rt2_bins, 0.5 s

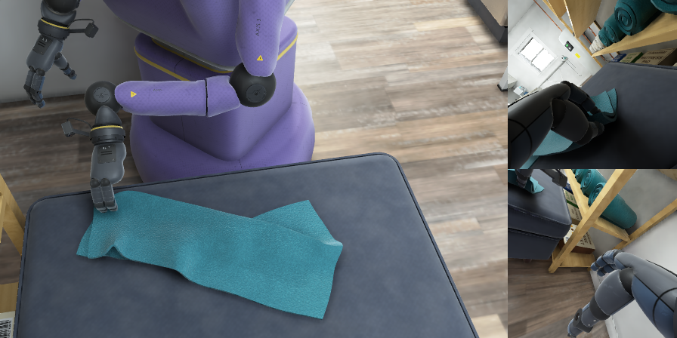R 422 -132 517, 0 0 -100, 100 0 0, 83, tips 17 -11 104, 26 92 107, 7 92 107. L 574 176 488, 24 24 -94, -68 -65 -34, 1, tips 18 -28 105, 26 -44 107, 7 -44 107. Camera 923 760 1341, -53 -36 -77, -57 82 0

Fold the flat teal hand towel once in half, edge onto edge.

0 128 128 128 128 128 128 0 128 128 128 128 128 128 128 128 128 159 158 181 129 127 98 255 128 128 128 128 128 128 128 128 128
